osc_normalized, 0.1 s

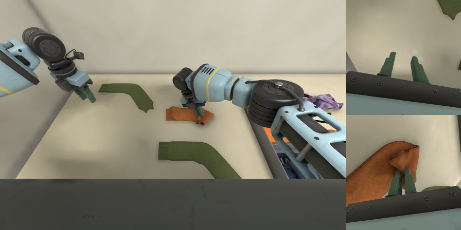R 543 -137 835, -23 -45 -87, -37 -78 50, 8. L 523 344 974, 1 -1 -100, -33 -94 1, 36. Base. Head 0 54. Camera 166 0 1346, 59 0 -81, 0 -100 0

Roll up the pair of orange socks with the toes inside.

[0.000, 0.000, 0.000, 0.000, 0.000, 0.000, 0.88, 0.000, 0.000, 0.000, 0.000, 0.000, 0.000, 0.34, 0.000, 0.000, 0.000, 0.000, 0.000]
